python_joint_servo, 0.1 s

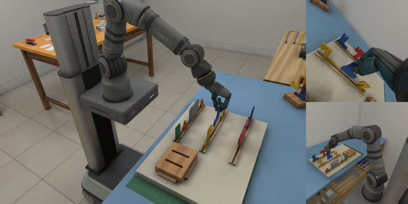R joints 18 15 18 107 -8 22 5, 547 0 113, 0 0 -100, 100 0 0, 0, tips 13 33 105, 14 46 106, 5 38 55. Torso joints 466. Base. Camera 707 -646 586, -47 68 -56, 84 54 -5
arm.servo_j([0.308, 0.260, 0.306, 1.865, -0.147, 0.385, 0.081])
arm.gripper.move(0.000)
arm.move_thumb(0.013, 0.033, 0.105)
arm.move_index(0.014, 0.046, 0.106)
arm.move_middle(0.005, 0.038, 0.055)
torso.move(0.466)
base.move(0.000, 0.000, 0.000)

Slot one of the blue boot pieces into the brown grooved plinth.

arm.servo_j([0.286, 0.223, 0.284, 1.831, -0.164, 0.453, 0.138])
arm.move_thumb(0.014, 0.041, 0.102)
arm.move_index(0.015, 0.038, 0.103)
arm.move_middle(0.005, 0.038, 0.054)
